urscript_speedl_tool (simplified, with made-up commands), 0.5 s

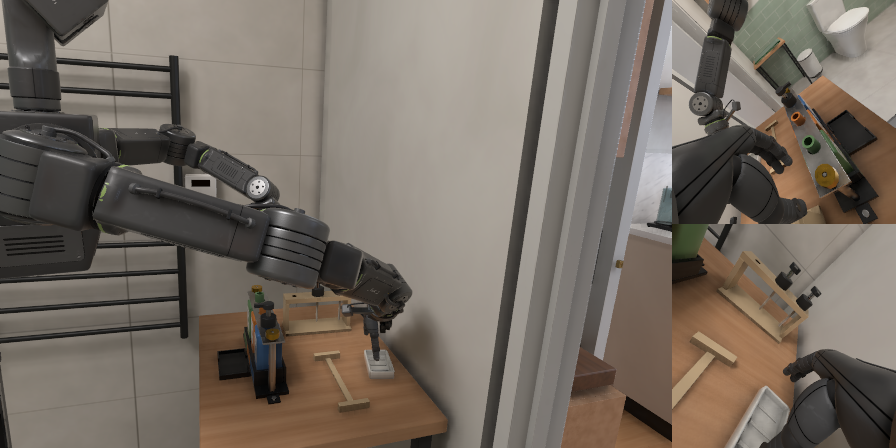R 101 461 855, 6 100 6, -8 -6 100, 81, tips 13 -10 103, 20 89 104, 5 90 105, -8 34 55, -18 33 50. L -144 351 976, -1 100 1, -45 -1 89, 36, tips 12 -15 105, 20 -64 106, 5 -64 106, -9 -33 55, -18 -33 50. Base. Camera 517, 1 23 97, 100 -4 0

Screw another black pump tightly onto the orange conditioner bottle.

right: speedl(in_tool([0.000, -0.001, 0.000, 0.00, 0.00, 0.00]), a=5)
right: rq_move(0)
right: set_thumb([0.000, 0.000, 0.000])
right: set_index([0.000, 0.000, 0.000])
right: set_middle([0.000, 0.000, 0.000])
right: set_ring([0.000, 0.000, 0.000])
right: set_little([0.000, 0.000, 0.000])
left: speedl(in_tool([-0.102, -0.022, -0.016, -0.01, 0.00, -1.38]), a=5)
left: rq_move(134)
left: set_thumb([0.000, 0.000, 0.000])
left: set_index([0.000, 0.000, 0.000])
left: set_middle([0.000, 0.000, 0.000])
left: set_ring([0.000, 0.000, 0.000])
left: set_little([0.000, 0.000, 0.000])
set_base([0.000, 0.000, -0.002])
